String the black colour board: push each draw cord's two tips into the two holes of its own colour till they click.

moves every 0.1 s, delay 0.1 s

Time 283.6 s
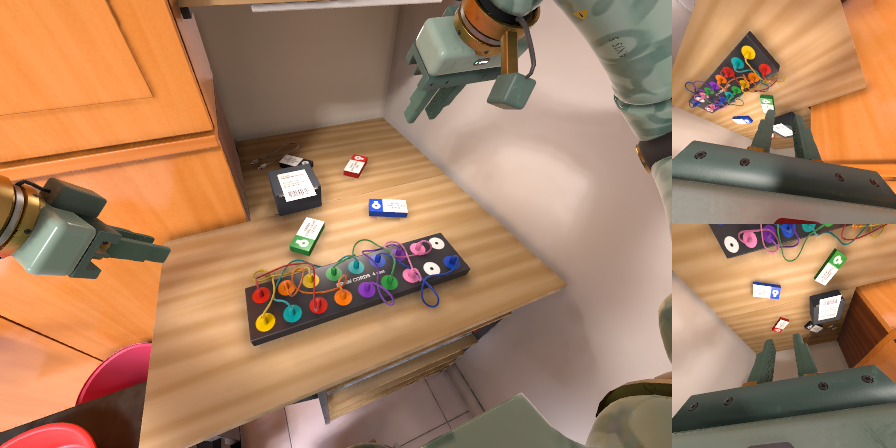C547 R529542344482587547406500465026e599535315 L436565301522585547409501541026e371522225 E480547

L466476496499470501500
L467476496499470501500
L467477496499470501500
L470479496499473500500e505481492
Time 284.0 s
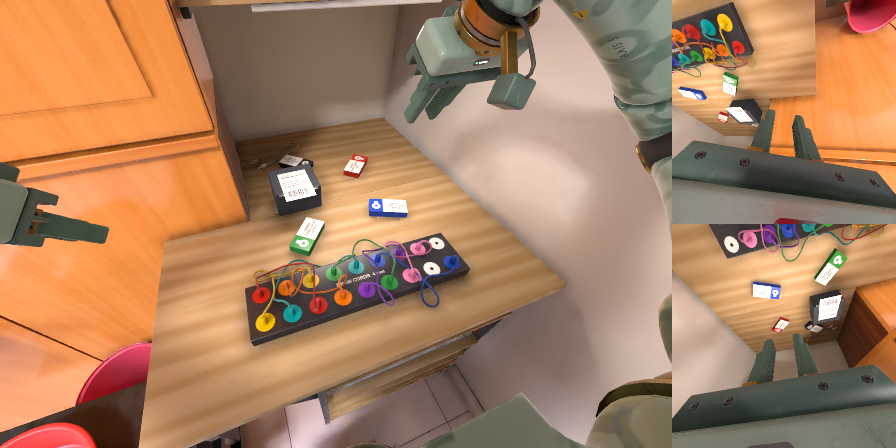C547 R529542344482587547406500465026e599535315 L422555299500586551400501499026e371515219 E480547

L471479497499477500500
L473480497499481501500
L474482497499487501500
L475483497
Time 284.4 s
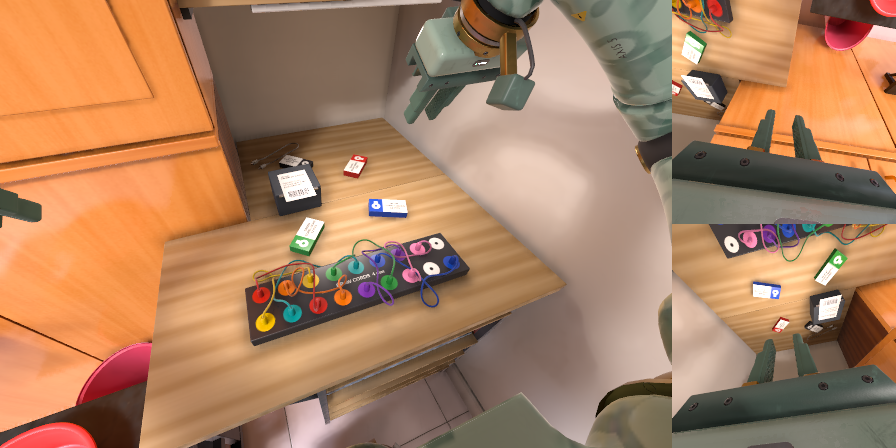C547 R529543344482587547406500465026e599535315 L409547298484586548405500467026e372510216 E480547

L481487498500498500500
L491493498
L498498499
hold
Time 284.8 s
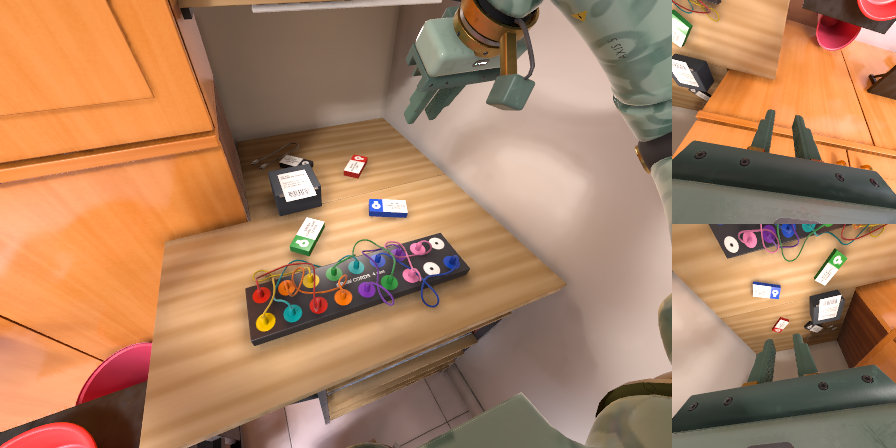C547 R529543344482587547406500465026e599535315 L403543297483587547407501464026e372511213 E480547

hold
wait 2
L501500500
hold
hold
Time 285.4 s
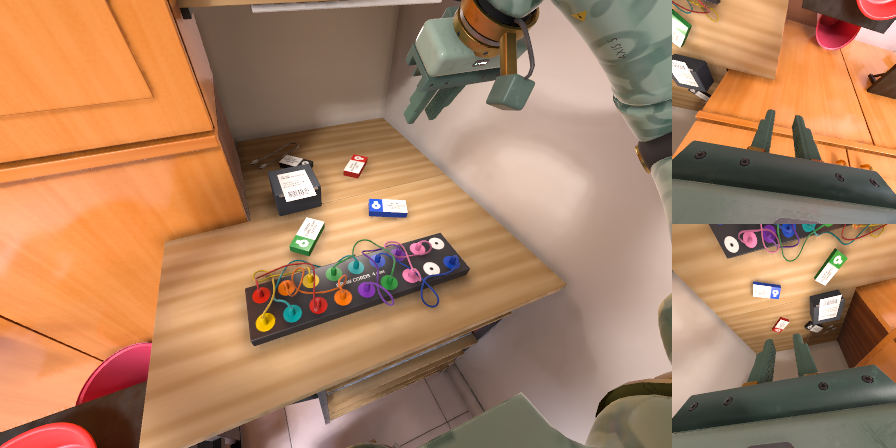C547 R529543344482587547406500465026e599535315 L403543297482587547407500464026e372511214 E480547

hold
B500500503
B500500514
B500500529
B500500544
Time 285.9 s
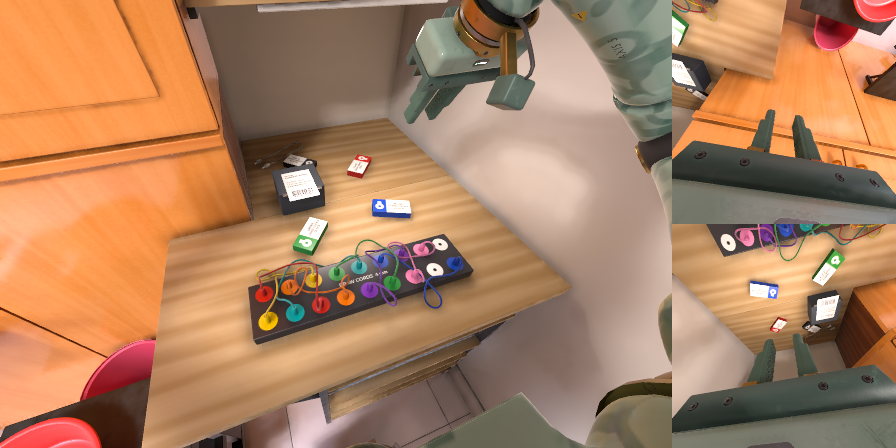C547 R529543344482587547406499465026e599535315 L403543297482587547407500464026e372511213 E480547

B500500555
B500500564
B500500571
B500500574
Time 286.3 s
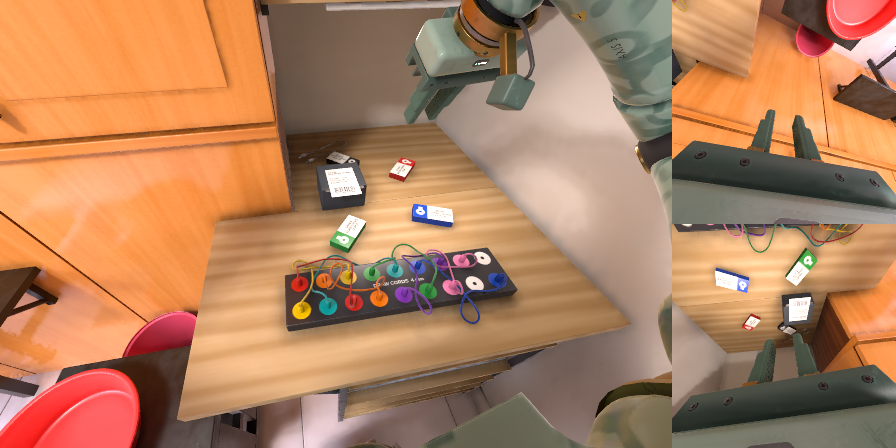C547 R529543344482587547406500465026e599535315 L403543297482587547407500464026e372511213 E480547

B500500575
B500500570
B500500563
B500500552
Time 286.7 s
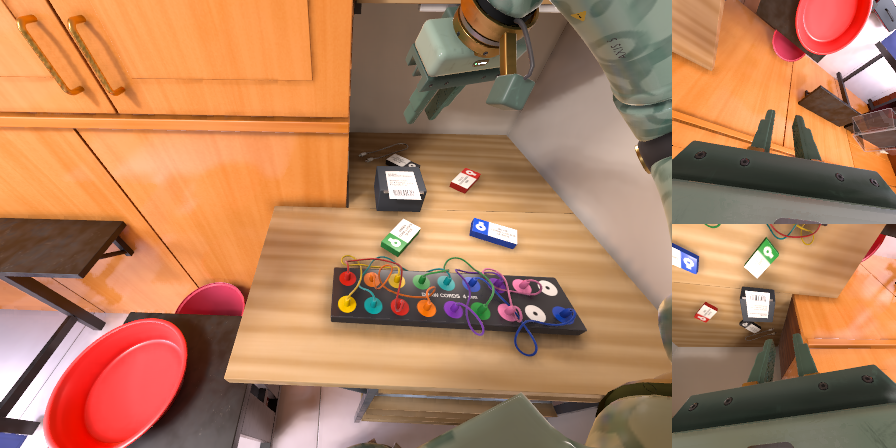C547 R529543344482587547406500465026e599535315 L403543297483587547407501464026e372511214 E480547

B500500540
B500500524
hold
hold
